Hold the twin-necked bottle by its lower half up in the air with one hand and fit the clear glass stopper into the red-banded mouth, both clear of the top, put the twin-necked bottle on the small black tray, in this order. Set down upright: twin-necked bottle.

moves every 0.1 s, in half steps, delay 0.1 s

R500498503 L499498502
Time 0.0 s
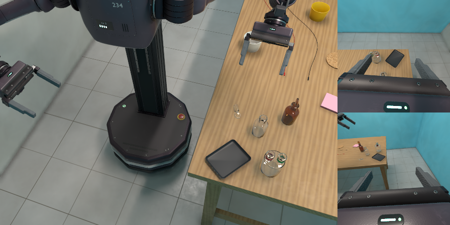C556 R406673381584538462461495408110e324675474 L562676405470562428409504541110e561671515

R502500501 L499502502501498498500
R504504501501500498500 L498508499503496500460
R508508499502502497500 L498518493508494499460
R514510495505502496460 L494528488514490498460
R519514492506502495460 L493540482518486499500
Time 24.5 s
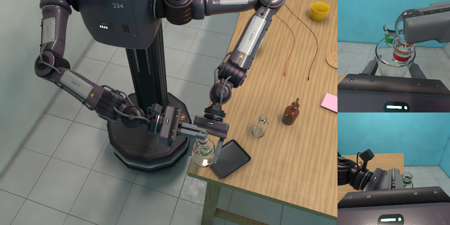C556 R519698363596517480479501402006e394687427 L516724355469547418407501536070e577661470

hold
hold
R498504503
R498498503499500502530
hold
hold
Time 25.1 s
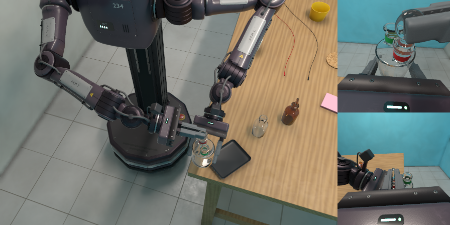C556 R518697363596517480479500402006e393687427 L516723354468546417407500536070e577661471

L499496504
R499500502 L501498506500500500500
hold
hold
R491494506e500506503
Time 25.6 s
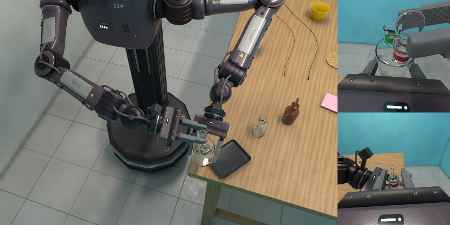C556 R518698362596517480479500402036e394687427 L516723355468546417407500536070e577660471

R478490509
R463484512
R449476517
R437470527
R426466537
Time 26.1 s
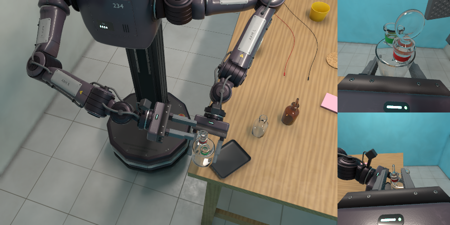C556 R507693366596517479479500402036e382689429 L516723355468546417407500536070e577660471

R421466540
R426466541
R444474533 L499498502
R464482520
R483492512
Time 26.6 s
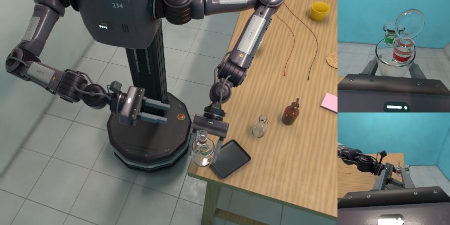C556 R490686374596517479479500402036e365689434 L516723355468546417407500536070e577660471

hold
hold
hold
L511504509500494500500
L529516515500488500500
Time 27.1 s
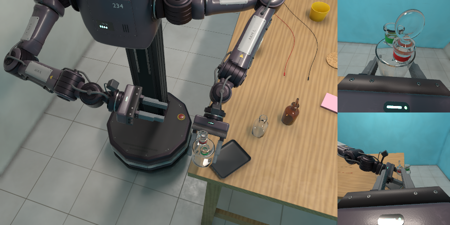C556 R490685375596517480479500402036e364689435 L517724355470547417406500534070e577660471

L552532525498480499500
L571546532498470499500
L578556537500468500500e501498511
L576558536500470500500e502502501
L561558529500478500500e500502480
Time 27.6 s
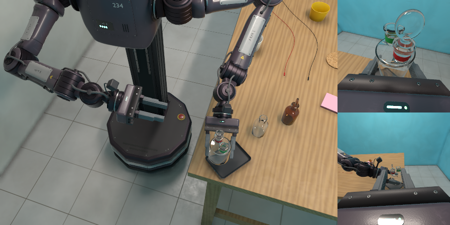C556 R490685375596517480479500402036e364689435 L536737363492546412400500509070e577659475

L543560523500486500500e500502457
L526550515498492499500e501498446
L514536508e501498450
L504524505500498500500e498504463
L499514504e499502474
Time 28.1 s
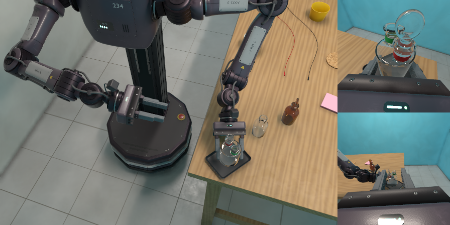C556 R490685375596517480479500402036e364689435 L543750366498546411400500502070e577659464

L498506503e498504483
L499502502e499502489
Le497502490
hold
hold
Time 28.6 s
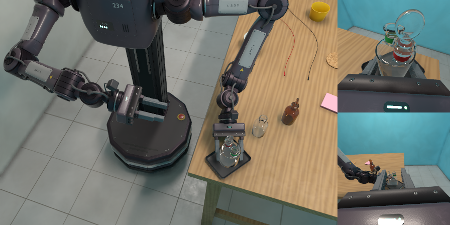C556 R490685375596517480479500402036e364689435 L543752366498547412400500502070e577659461

L499498502500500500522
hold
hold
hold
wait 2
L498498506
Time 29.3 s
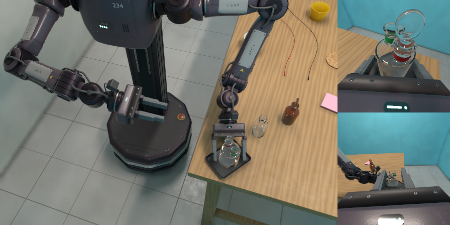C556 R490685375596517480479500402036e364689435 L543752366498547412400500502092e577659461

L497494513
L500488523
L499480537
L499472550
L501466561
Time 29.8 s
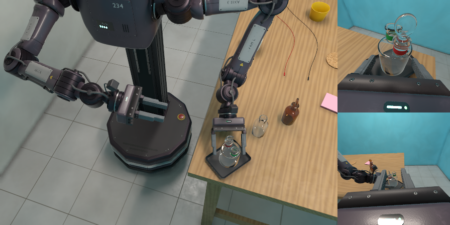C556 R490685375596517480479500402036e364689435 L543748374499547412400500502092e577655468

L500462566
L500454568e487454566
L499448570
L499456557
L499470537
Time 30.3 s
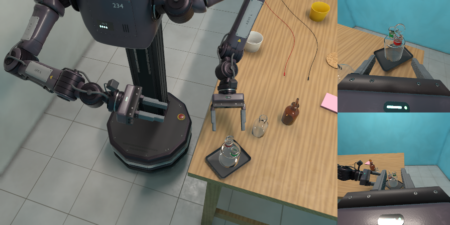C556 R490685375596517480479500402036e364689435 L543736392499547412400500502092e573641484

L499484517
hold
hold
hold
hold
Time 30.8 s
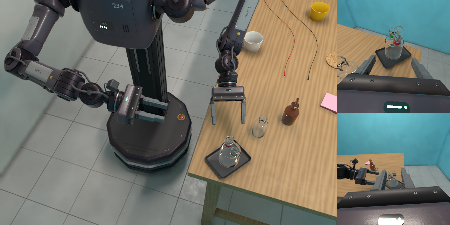C556 R490685375596517480479500402036e364689435 L544734393498547412400500502092e571639486

hold
hold
hold
hold
hold
